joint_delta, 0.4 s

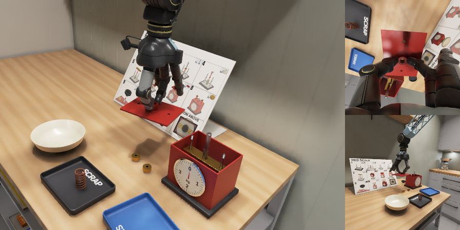R joints 32 36 10 94 -7 51 -13, 700 -297 178, 0 1 -100, 99 -11 -1, 20, tips 0 -23 175, 30 103 173, 0 21 177, -30 105 172. Torso joints 516. Camera 72 -541 514, 84 25 -49, 34 -94 9

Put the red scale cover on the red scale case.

R555484476475522540491485t500513495i500505497m500480492r500500500
